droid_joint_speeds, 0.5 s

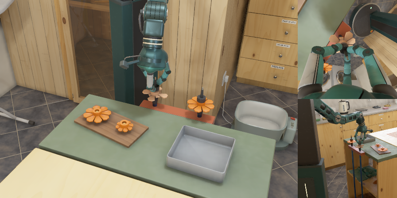R joints 45 41 50 -3 -68 -171, 442 -355 969, -18 24 -95, -57 77 30, 14, tips 0 -24 151, 7 4 150, -12 7 151. Torso joints 844. Base. Camera 1177 -996 1576, -63 53 -57, 64 77 1

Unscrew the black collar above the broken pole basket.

[-0.01, -0.07, 0.13, -0.13, -0.04, 0.30, 0.71, 0.000, -0.049, 0.023, 0.080, 0.045, 0.039, -0.076, 0.044, 0.038, 0.000, 0.000, 0.000, 0.000]
